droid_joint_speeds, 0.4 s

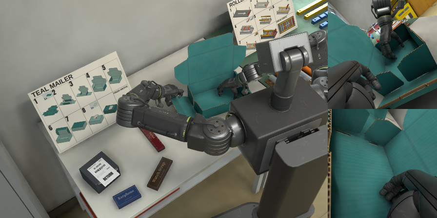R joints 84 40 -122 102 41 -25 51, 498 -102 14, 0 0 -100, 72 69 0, 56, tips 12 4 105, 17 73 105, 3 73 105, -11 74 102, -23 76 91. L joints 90 47 -123 85 -17 35 87, 522 155 81, 2 -26 -97, -20 94 -26, 19, tips 14 -17 90, 14 -61 91, 5 -36 62, -8 -34 55, -18 -33 50. Torso joints 791. Base. Camera -550 598 1391, 61 -22 -76, -39 -92 -5

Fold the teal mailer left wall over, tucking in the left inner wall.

[0.00, 0.00, 0.00, 0.00, 0.00, 0.00, 0.00, 0.32, 0.000, 0.000, 0.000, 0.000, 0.000, 0.000, 0.000, 0.000, 0.000, 0.000, 0.000, 0.000, 0.000, 0.000, 0.000, 0.51, -0.55, -0.40, 0.25, -0.10, -0.40, 0.66, 0.79, 0.000, 0.000, 0.000, 0.000, 0.000, 0.000, 0.000, 0.000, 0.000, 0.000, 0.000, 0.000, 0.000, 0.000, 0.000, 0.000, 0.000, 0.000, 0.000]
